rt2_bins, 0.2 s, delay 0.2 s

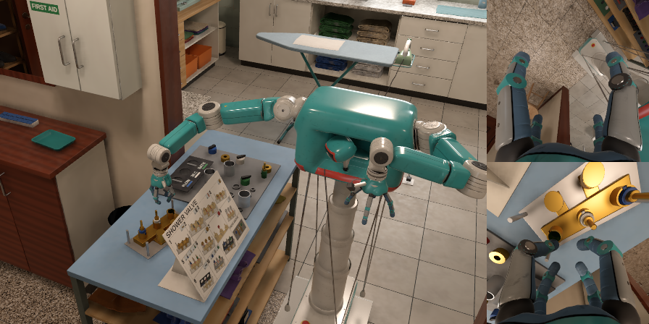R 373 -670 141, 0 -1 -100, 2 -100 1, 39, tips 0 -26 123, 26 0 123, 0 26 123, -26 0 123. L 397 140 391, 0 0 -100, 0 -100 0, 126, tips 0 73 123, 73 0 123, 0 -73 123, -73 0 123. Base. Camera 1658 231 1348, -77 -33 -55, -41 91 2

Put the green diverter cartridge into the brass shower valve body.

0 128 128 128 128 128 128 176 128 128 128 128 128 128 128 128 128 128 128 128 128 128 128 128 128 128 0 128 128 128 128 128 128 128 128 128 128 128 128 86 128 129
